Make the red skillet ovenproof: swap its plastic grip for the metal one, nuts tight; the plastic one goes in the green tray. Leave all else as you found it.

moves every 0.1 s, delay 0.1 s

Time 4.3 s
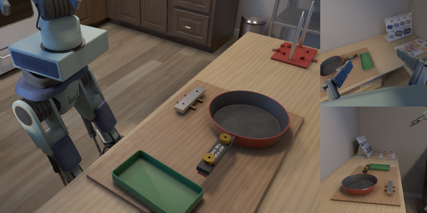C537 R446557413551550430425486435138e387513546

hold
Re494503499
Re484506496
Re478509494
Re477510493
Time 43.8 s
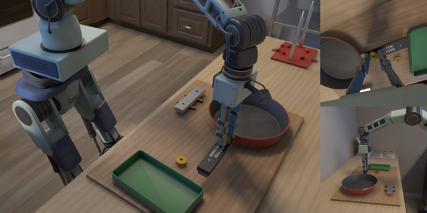C537 R548636405500600500434500425029e501542475

R500500500500450500500e496495495
R500500500500441500500
R500500500500441500500
R500500500500440500500
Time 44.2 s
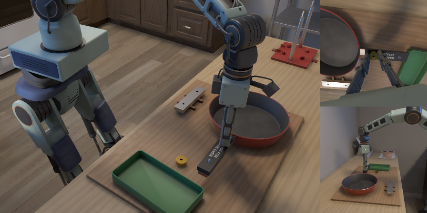C537 R548636405500600500498500400029e498539472

R500500500500442500500
R500500500500441500500
R500500500500440500500
R500500500500441500500
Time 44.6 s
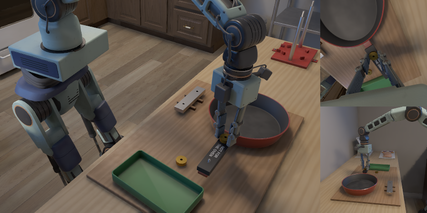C537 R548636405500600500569500428029e495537469

R500500500500441500500
R500500500500440500500
R500500500500441500500
R500500500500441500500e494498492
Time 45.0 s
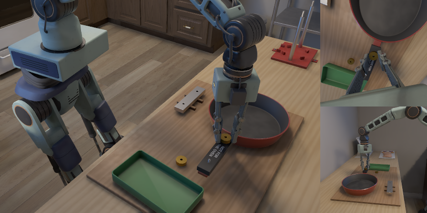C537 R548636405500600500600500510029e492534464

R500500500500440501500
R500500500500440501500
R500500500500441501500
R500500500500442500500
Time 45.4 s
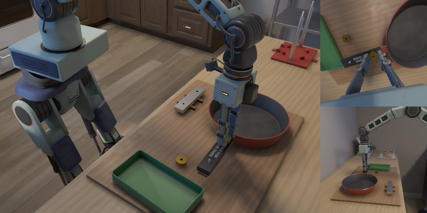C537 R548636405500600501554499584029e488533460

R500500500500441500500
R500500500499441500500
R500500500499440500500
R500500500499440500500
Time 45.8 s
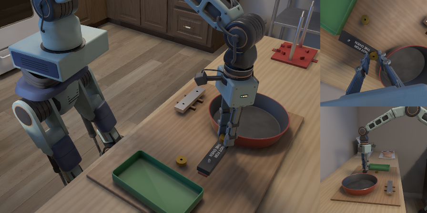C537 R548636405500600501469499595029e484532455

R500500499500441500500
R500500499500442500500
R500500499500441500500
R500500499500441500500
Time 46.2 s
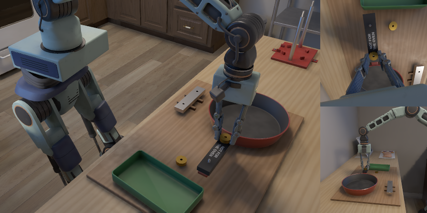C537 R548636406500600501406500534029e481533450

R500500499500441500500
R500500499500441500500
R500500499500443500500
R500500499500458500500
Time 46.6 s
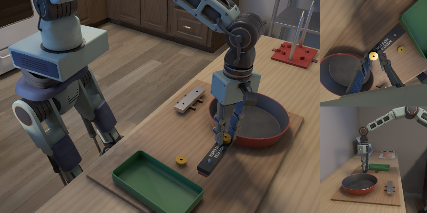C537 R548636406500600501415500448029e477534445

R500500499500474500511
R500500499500488500500
hold
R500501501500500500500
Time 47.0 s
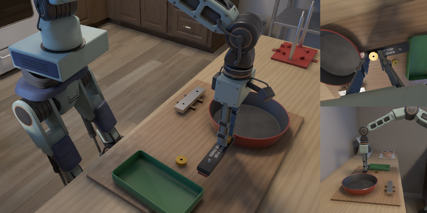C537 R548636405500600500446500416035e475535442

hold
hold
hold
R500500500500525500500
